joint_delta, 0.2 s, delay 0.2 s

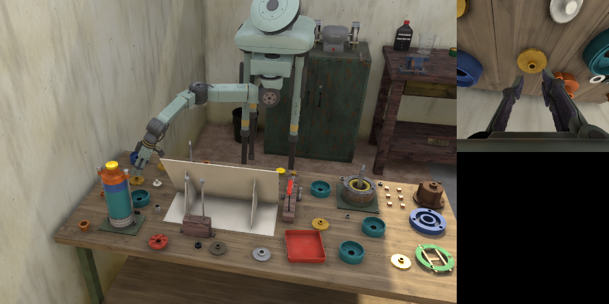R joints 79 93 -95 70 -110 75 -111, 709 -547 73, 12 -44 -89, 96 27 0, 35. Torso joints 618. Base. Camera 2135 210 1142, -83 -18 -53, -21 98 0

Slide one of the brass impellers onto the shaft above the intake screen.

R495491491484488486501500 B500500500
